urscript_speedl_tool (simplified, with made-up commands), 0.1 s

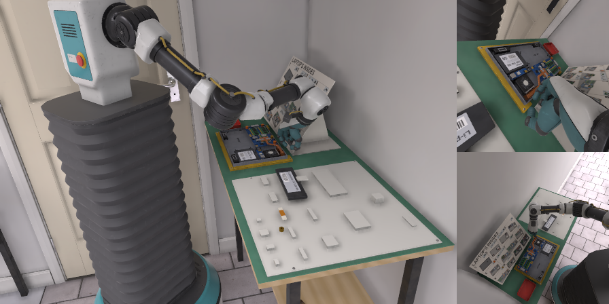R 173 594 1146, 1 100 0, -56 0 83, 8, tips 17 30 107, 18 64 108, 6 43 74, -10 40 66, -21 39 59. Base. Camera 642, -3 46 89, 100 7 0

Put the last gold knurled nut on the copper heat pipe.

speedl(in_tool([0.008, -0.015, 0.002, 0.00, 0.00, 0.00]), a=5)
rq_move(233)
set_thumb([0.000, 0.000, 0.000])
set_index([0.000, 0.000, 0.000])
set_middle([0.000, 0.000, 0.000])
set_ring([0.000, 0.000, 0.000])
set_little([0.000, 0.000, 0.000])
set_base([-0.084, -0.088, -0.34])
